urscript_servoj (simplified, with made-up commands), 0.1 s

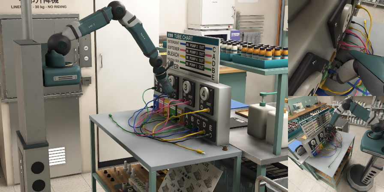R joints -2 56 90 14 107, 697 45 182, 44 59 -68, 1 -76 -65, 2, tips 17 35 124, 16 59 125, 6 45 63. Torso joints 880. Camera -392 -2022 707, 40 89 -22, 91 -41 0
servoj([-0.0270, 0.9690, 1.5720, 0.2369, 1.8761])
rq_move(249)
set_thumb([0.017, 0.035, 0.124])
set_index([0.016, 0.059, 0.125])
set_middle([0.006, 0.045, 0.063])
set_torso([0.880])

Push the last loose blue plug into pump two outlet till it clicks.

servoj([-0.0290, 0.9747, 1.5579, 0.2451, 1.8781])
rq_move(255)
set_thumb([0.018, 0.047, 0.120])
set_index([0.018, 0.046, 0.121])
set_middle([0.006, 0.044, 0.063])
